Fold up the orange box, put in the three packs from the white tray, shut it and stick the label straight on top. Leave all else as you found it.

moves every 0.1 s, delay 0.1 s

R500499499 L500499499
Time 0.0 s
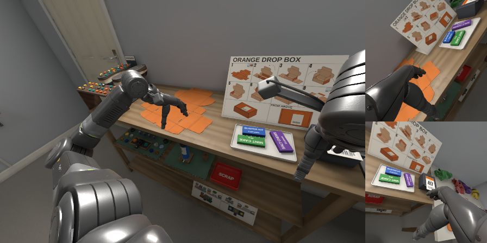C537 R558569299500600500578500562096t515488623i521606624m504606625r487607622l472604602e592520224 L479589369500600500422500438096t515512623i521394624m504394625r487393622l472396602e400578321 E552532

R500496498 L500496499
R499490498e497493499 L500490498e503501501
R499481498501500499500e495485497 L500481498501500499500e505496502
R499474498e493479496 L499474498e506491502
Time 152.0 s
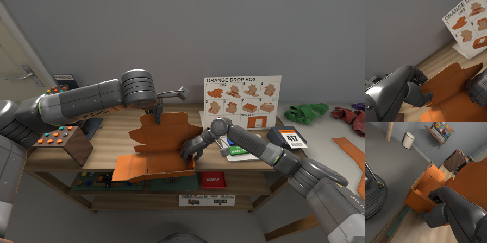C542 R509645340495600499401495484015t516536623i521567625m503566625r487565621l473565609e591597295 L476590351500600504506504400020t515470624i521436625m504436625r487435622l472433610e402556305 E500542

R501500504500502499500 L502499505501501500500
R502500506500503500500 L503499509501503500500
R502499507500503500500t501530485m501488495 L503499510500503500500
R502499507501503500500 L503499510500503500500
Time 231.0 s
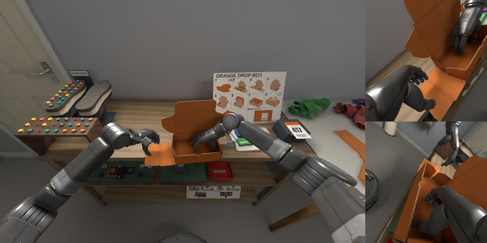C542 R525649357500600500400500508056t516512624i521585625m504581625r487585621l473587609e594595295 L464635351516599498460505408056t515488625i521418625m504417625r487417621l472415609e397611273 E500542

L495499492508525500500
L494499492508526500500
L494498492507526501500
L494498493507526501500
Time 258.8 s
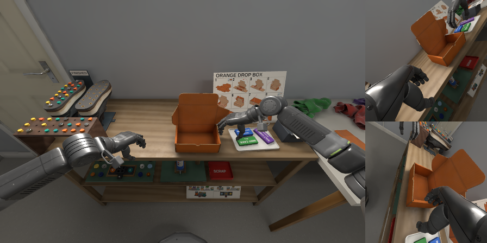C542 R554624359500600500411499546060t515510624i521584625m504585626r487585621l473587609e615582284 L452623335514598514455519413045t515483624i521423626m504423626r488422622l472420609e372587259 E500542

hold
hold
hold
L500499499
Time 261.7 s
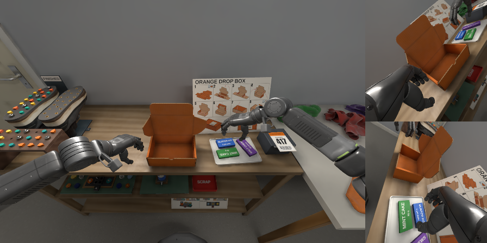C542 R556624359499600500412500548060t515510624i521584625m504585626r487585621l473587609e616582282 L451623332514598512457517411045t515483624i521423626m504423626r488422622l472420609e371586257 E500542

R516506501501484500500t501514499i500493500m500496499
R518507500501482500500t500503500i500498500m500499500
R519507501501481500500t500497500m500498500
R518507500501482500500
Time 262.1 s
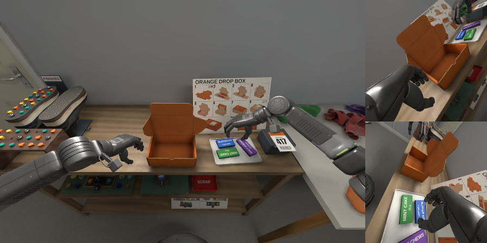C542 R561626359499600501405499531047t516519624i521579625m504582625r487582621l473584609e615582283 L451622332514598512457517411045t515483624i521423626m504423626r488422622l472420609e371586258 E500542

R518507501501481500500
R519507500501481499500
R519507501501481499500
R519508501501482499500
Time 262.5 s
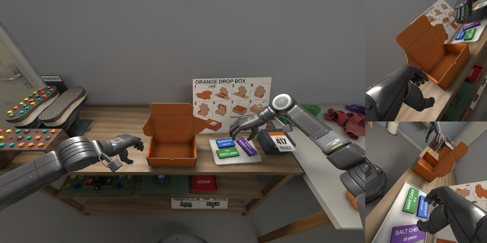C542 R569629360499600502400499506053t515513624i521581625m504581625r487582621l473584609e612583287 L451623332514598512457517411045t515483624i521423626m504423626r488422622l472420609e371586257 E500542

R519508501501481500500
R519507500501481500500
R517506500501483499500
R515505500501485499500
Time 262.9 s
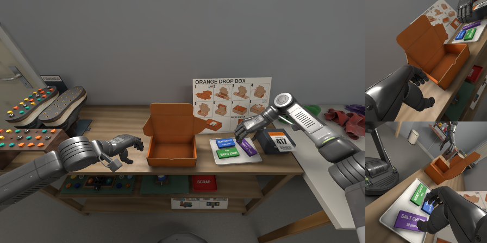C542 R576633360498600503402499480053t515512624i521581625m504581625r487582621l473584609e607582292 L451623332514598512457517411045t515483624i521423626m504423626r488422622l472420609e371586257 E500542

R513504500500487499500
R510503500500489500500
R506502499
R502500499
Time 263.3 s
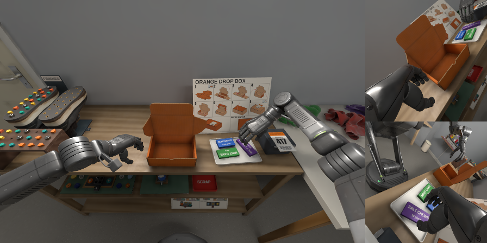C542 R581635360498600503407500462053t515512624i521581625m504581625r487582621l473584609e603580296 L451623332514598512457517411045t515483624i521423626m504423626r488422622l472420609e371586257 E500542

hold
hold
R499511498
R498523497
R498532497
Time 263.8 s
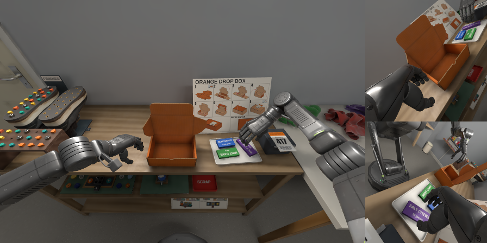C542 R582636360498600503408500461053t515512624i521581625m504581625r487582621l473584609e602581297 L451623332514598512457517411045t515483624i521423626m504423626r488422622l472420609e371586257 E500542

R498529499
R499519499
hold
hold
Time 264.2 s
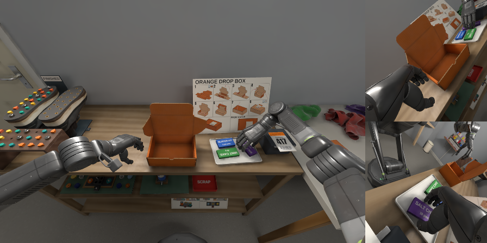C542 R581647360498600503408499461053t515513624i521581625m504581625r487582621l473584609e598585297 L451623332514598512457517411045t515483624i521423626m504423626r488422622l472420609e371586257 E500542

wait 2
Rt500499501
R501499500
hold
R501499500500499500500
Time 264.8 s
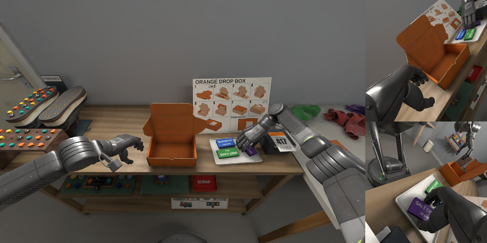C542 R581647360498600503408500461052t515513625i521581625m504581625r487582621l473584609e599585297 L451623332514598512457517411045t515483624i521423626m504423626r488422622l472420609e371586257 E500542

hold
hold
hold
Rt500504499i500495500m500496500r500495500l500494500
hold
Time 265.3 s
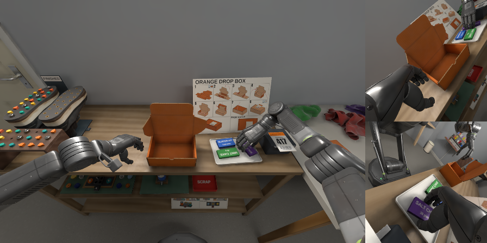C542 R581647360498600503408500460052t515513625i521581625m504581625r487582621l473584609e598585298 L451623332514598512457517411045t515483624i521423626m504423626r488422622l472420609e371586257 E500542

Rt500505499i500495500m500496500r500495500l500494500
Rt500504500i500496500m500496500r500495500l500494500
Ri500496500m500496500r500495500l500494500
Rt500498500i500501500m500496500r500495500l500494500
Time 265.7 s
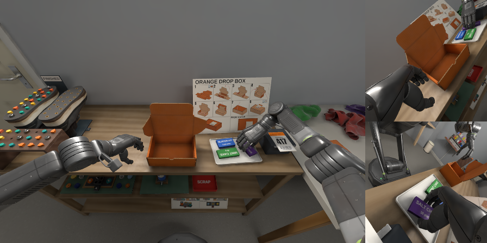C542 R582647360498600503408500460042t515518624i521575625m504575625r487575621l472575609e598585298 L451623332514598512457517411045t515483624i521423626m504423626r488422622l472420609e371586257 E500542

Rt500501500i501500500m500501500r500501500l500499500
Rt500507499i500498500m500501500r501500500
Rt500511499i500495500m500499500r500499500
Rt500512498i499494499
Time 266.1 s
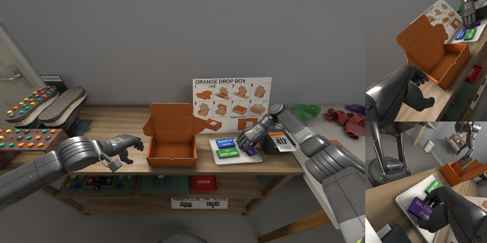C542 R581647360498600503408500460042t515518624i521575625m504575625r488574622l472572609e598585298 L451623332514598512457517411045t515483624i521423626m504423626r488422622l472420609e371586257 E500542

hold
Rt500511498i500493499m500496499l500498500
Ri500492499r500497499
hold
Ri500493499
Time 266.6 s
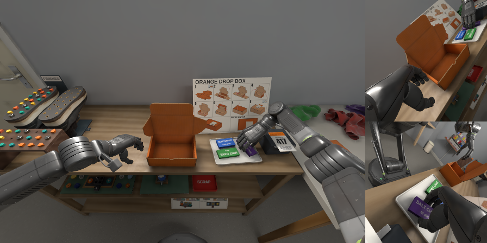C542 R581647360498600503408500460040t515519624i521574625m504574625r487573621l472571609e598585298 L451623332514598512457517411045t515483624i521423626m504423626r488422622l472420609e371586257 E500542

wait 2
R499483499e509492496
R496467498500501500500
R484460494501505500500
R468467488500509500500
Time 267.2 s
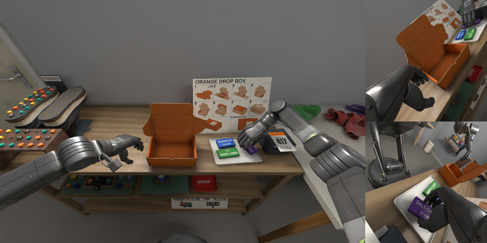C542 R581642360499600503408500461040t515519624i521574625m504574625r487573621l472571609e601582297 L451623332514598512457517411045t515483624i521423626m504423626r488422622l472420609e371586257 E500542

R454476484500512500500
R448484483500514500500
R446489483500514501500
R446489483500514501500e506504491
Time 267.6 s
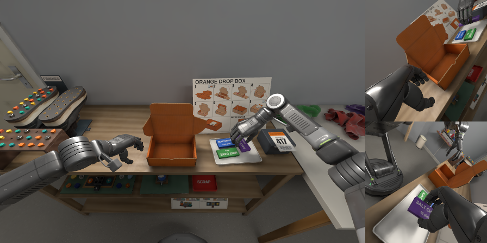C542 R565632355500600504403501474040t515519624i521574625m504574625r487573621l472571609e608584290 L451622332514598512457517411045t515483624i521423626m504423626r488422622l472420609e371586258 E500542

R446489483500514501500e503502496
R445489484500514500500
R446491488500511500500
R444491493500507501500
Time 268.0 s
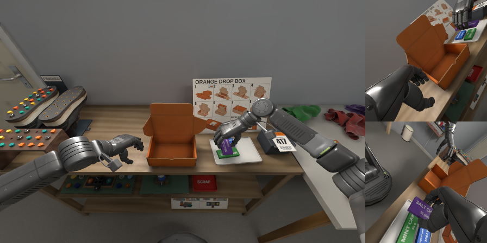C542 R544628349500600504400501493040t515519624i521574625m504574625r487573621l472571609e610585288 L451623332514598512457517411045t515483624i521423626m504423626r488422622l472420609e371586258 E500542

R443493498
R443494502
R444496505500501500500r501499500
R443496506
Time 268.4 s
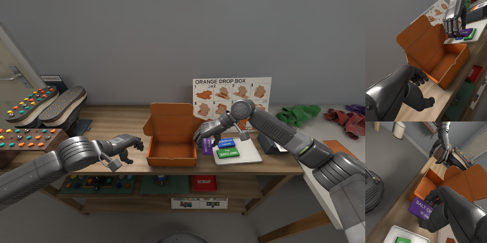C542 R522626347500600503400500500040t515519624i521574625m504574625r487573621l472571609e600588295 L451622332514598512457517411045t515483624i521423626m504423626r488422622l472420609e371586258 E500542

R445500507e459500523
R449506507e460501519
R464523506e470508509
R482540503
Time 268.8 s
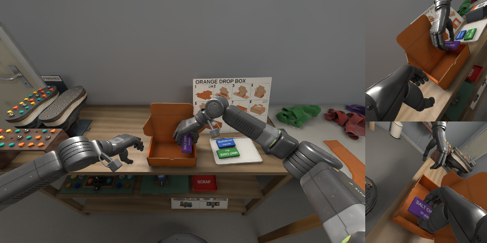C542 R501626350501600503400501500040t515519624i521574625m504574625r488574621l472571609e584588304 L451622332514598512457517411045t515483624i521423626m504423626r488422622l472420609e371586257 E500542

R497547501
R501540500
R502529499
R501519499
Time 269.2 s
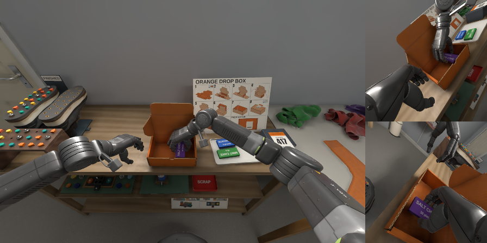C542 R496642351500600503400500500040t515519624i521574625m504574625r488574621l472571609e579595302 L452622332514598512457517411045t515483624i521423626m504423626r488422622l472420609e371586257 E500542

R501508499
hold
R501499499
hold
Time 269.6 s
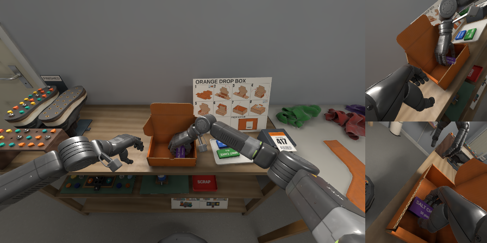C542 R496647351500600504400500500040t515519624i521574625m504574625r488574621l472571609e578597301 L452622332514598512457517411045t515483624i521423626m504423626r488422622l472420609e371586257 E500542

hold
Rt500506500i500497500m500499500r500499500
Rt499500500i500499500m500499500r500499500
Rt500499500i500501500m500501500r500501500l500501500
Rt500499500i500502500m500502500r500502500l500502500
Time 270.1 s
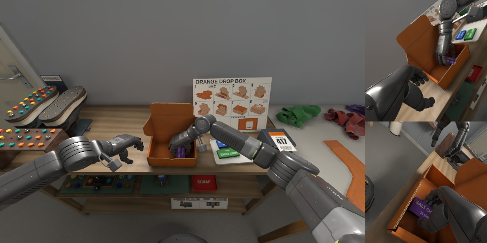C542 R496647351500600504400500500042t515517624i521574626m504574625r488574622l472571609e578597301 L452622332514598512457517411045t515483624i521423626m504423626r488422622l472420609e371586257 E500542

Rt500499500i500503500m500503500r500503500l500503500
Rt500498500i500503500m500503500r500503500l500504500
Rt500495500i500506500m500505500r500507500l501508500
Rl500511500
Rm500503500l500508500
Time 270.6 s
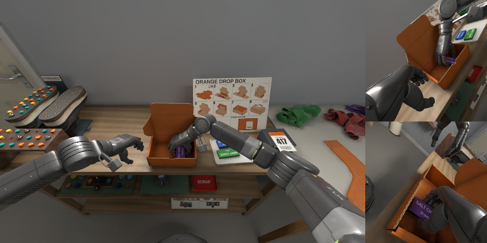C542 R496647351500600504400500500049t515515624i521579626m504579625r488579622l472576609e578597301 L451622332514598512457517411045t515483624i521423626m504423626r488422622l472420609e371586257 E500542

Rr500501500
hold
hold
R501490499
R501475498
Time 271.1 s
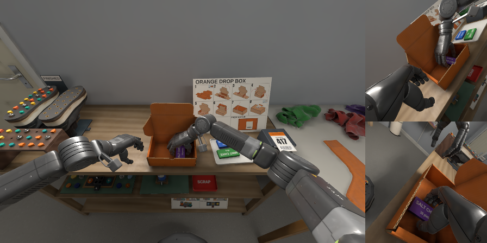C542 R496647351500600504400500500055t515512624i521582626m504581625r488582622l472584609e578597301 L451622332514598512457517411045t515483624i521423626m504423626r488422622l472420609e371586257 E500542

R501458498
R501449497
R511450495e514478506
R526460493e526481499
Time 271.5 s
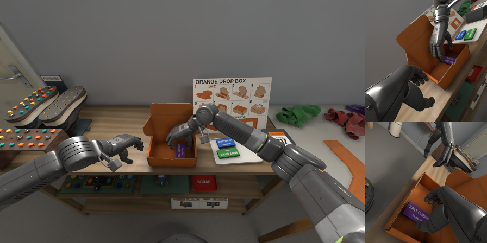C542 R496631350500600504400500500055t515512624i521582626m504582625r488582622l472584609e580592304 L451622332514598512457517411045t515483624i521423626m504423626r488422622l472420609e371586257 E500542

R542475491
R552488490500501500500
R554496490499506500500
R551501492498514501500
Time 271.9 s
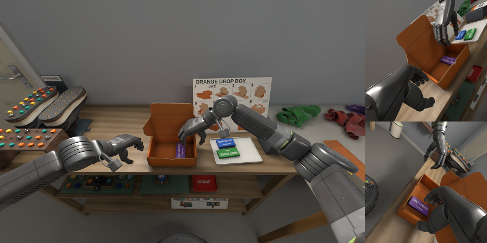C542 R512623347500600504400500501055t515512624i521582626m504582625r488582622l472584609e592587301 L452622332514598512457517411045t515483624i521423626m504423626r488422622l472420609e371586257 E500542

R545502494498521501500
R540503496498524500500
R536503497498524500500
R534504498499524500500
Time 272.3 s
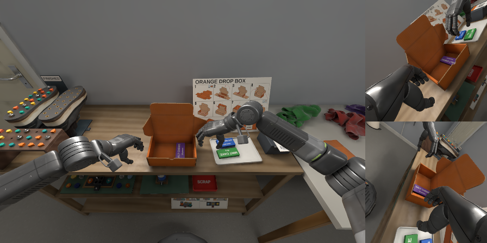C542 R529624345500600501404500529055t515512624i521582626m504582625r488582622l472584609e607587289 L451622332514598512457517411045t515483624i521423626m504423626r488422622l472420609e371586258 E500542

R530505500499524500500
R523506503500524500500
R517508505500524499500
R513509506501524499500
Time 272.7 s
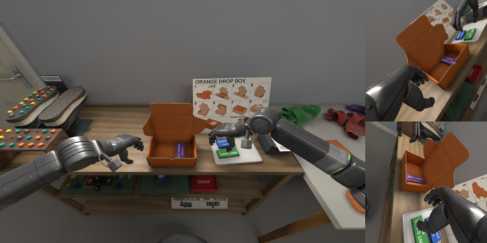C542 R540626346500600501419500559055t515512624i521582626m504582625r488582622l472584609e616586280 L451622332514598512457517411045t515483624i521423626m504423626r488422622l472420609e371586258 E500542

R513509507501525499500
R513509507501525499500e502502495
R514509507500525499500
R513509506500524499500
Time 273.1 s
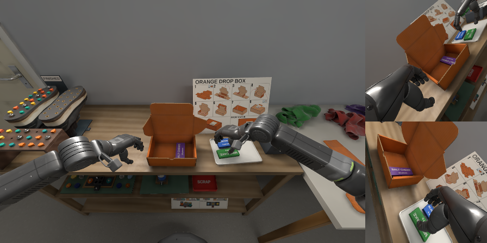C542 R545630349502600501443500582055t515512624i521582626m504582625r488582622l472584609e617587277 L451622332514598512457517411045t515483624i521423626m504423626r488422622l472420609e371586258 E500542

R512508506501523500500
R511508506501522499500
R510507505501519499500
R508506504500516499500
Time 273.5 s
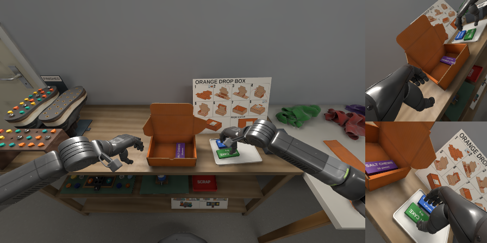C542 R550634351503600501471500596055t515512624i521582626m504582625r488582622l472584609e617590276 L451623332514598512457517411045t515483624i521423626m504423626r488422622l472420609e371586258 E500542

R506503503500511500500
hold
hold
hold
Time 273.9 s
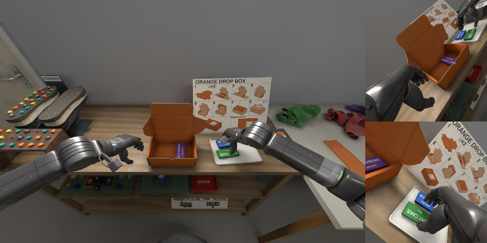C542 R552635353503600501484500599055t515512624i521582626m504582625r488582622l472584609e615592277 L451623332514598512457517411045t515483624i521423626m504423626r488422622l472420609e371586258 E500542

R501507497
R501516496
R501525495
R501526497
R501522498
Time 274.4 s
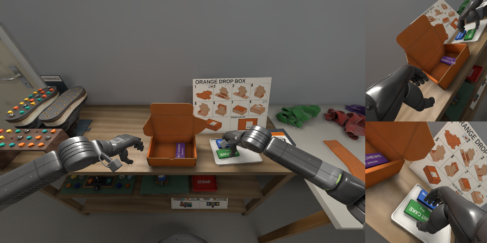C542 R552640352503600500483500599055t515512624i521582626m504582625r488582622l472584609e615594275 L451623332514598512457517411045t515483624i521423626m504423626r488422622l472420609e371586258 E500542

R500516499
hold
hold
R501501500
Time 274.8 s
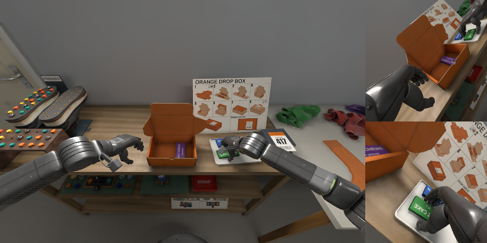C542 R552647351503600501483500599055t515512624i521582626m504581625r488582622l472584609e614596274 L451622332514598513457517411045t515483624i521423626m504423626r488422622l472420609e371586258 E500542

Rm500502500
hold
Rt500506500i500495500m500496500r500495500l500494500
Rt500505500
Rt500505500i500495500m500496501r500495500l500494500
Rt500504500i500494500m500496500r500495500l500494500
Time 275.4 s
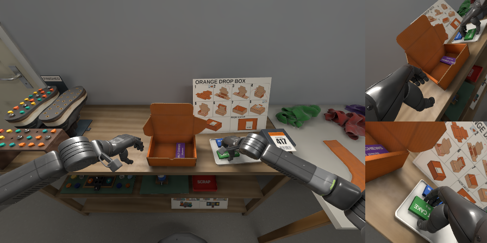C542 R553647351503600501483499599048t515515624i521578626m504579625r488579622l472579609e614596274 L451623332514598512457517411045t515483624i521423626m504423626r488422622l472420609e371586258 E500542

Rt500504500i500494500m500495500r500495500l500494500
Rt500504500i500494500m500495500r500495500l500494500
Rt500499500i500500499m500495500r500499500l500495500
Rt500504499i500498499m499500500l500498500
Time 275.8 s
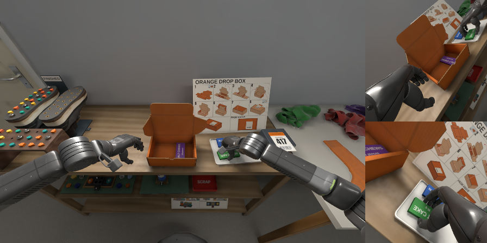C542 R553647351503600501483499599041t515517625i521573626m504574625r488574622l472572609e614596274 L451623332514598512457517411045t515483624i521423626m504423626r488422622l472420609e371586258 E500542

Rt500509498i500496499r500499500
Rt501514498i499493499m500500499
Rm500498499
Ri500492499m500497499r500497499
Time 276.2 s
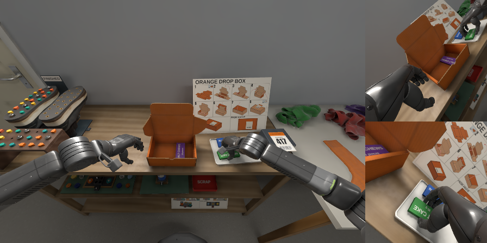C542 R552647351503600501483500599040t515519624i521573625m504574625r488574622l472570609e614596274 L451622332514598513457517411045t515483624i521423626m504423626r488422622l472420609e371586258 E500542

hold
Rt500510498
Rr500498500
hold
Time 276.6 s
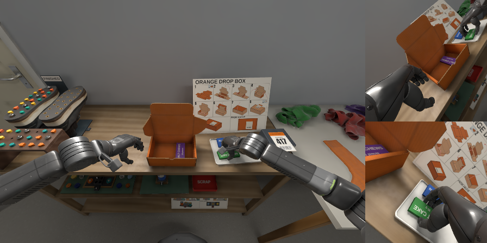C542 R552647351503600501483500599039t516519624i521573625m504574625r487573621l472570609e614596274 L451622332514598512457517411045t515483624i521423626m504423626r488422622l472420609e371586258 E500542

hold
R500483499
R498467499500498500500
R491460498500491500500
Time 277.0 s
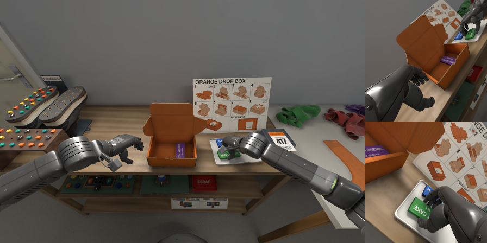C542 R552644351503600501483500599039t516519624i521573625m504574625r487573622l472570609e614596274 L451623332514598512457517411045t515483624i521423626m504423626r488422622l472420609e371586258 E500542

R485469496500484500500
R481477494500479500500e503486508
R480484494500479500500t499511498
R480487494500479500500
